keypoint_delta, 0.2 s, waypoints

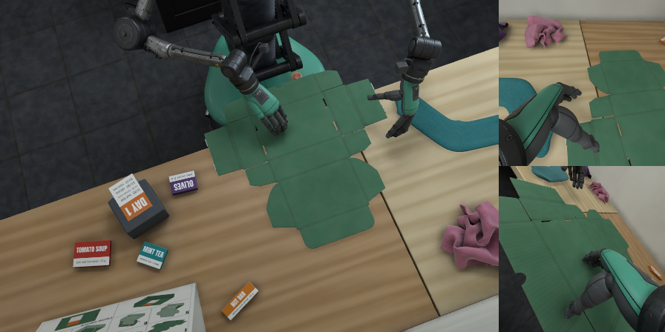R -16 1362 666, 1 100 0, 75 0 -66, 96, tips 15 -12 123, 21 106 124, 4 107 125, -13 107 122, -28 104 102. L 299 1299 622, -63 78 -3, -44 -32 84, 96, tips 15 12 123, 21 -106 124, 4 -107 125, -13 -107 122, -28 -104 102. Base. Camera 2180, -5 94 35, 100 5 0

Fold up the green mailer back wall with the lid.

R498515504503504492503497492t500500500i500500500m500500500r500500500l500500500 L515504494474468483475483490i500500500m500499500 B500500500
